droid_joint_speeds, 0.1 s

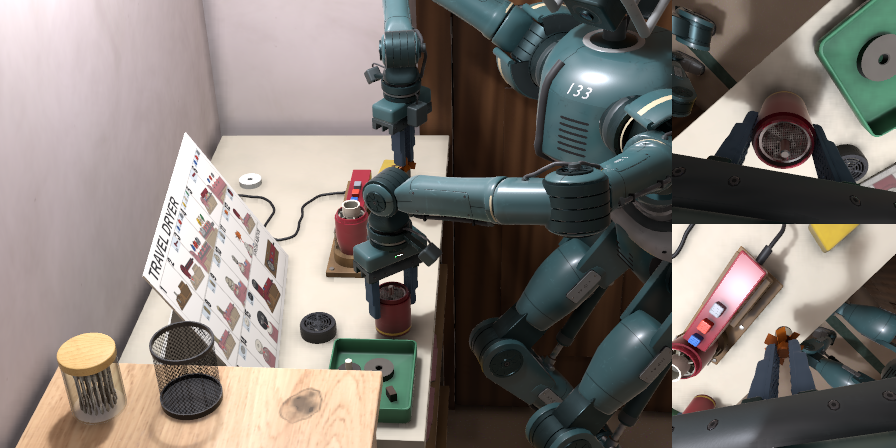R joints 127 35 -112 116 -63 78 132, 370 -114 145, 0 -1 -100, -85 -52 0, 13. L joints 106 36 -112 93 -77 76 158, 495 171 48, 0 -1 -100, 97 25 0, 57. Torso joints 277. Base. Camera 914 1492 1077, -21 -82 -53, -96 29 -7

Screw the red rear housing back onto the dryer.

[-0.06, -0.47, 0.17, -0.93, 0.20, 0.32, -0.36, 0.93, 0.00, 0.00, 0.00, -0.01, 0.00, 0.00, 0.00, 0.57, 0.000, 0.000, 0.000, 0.00]
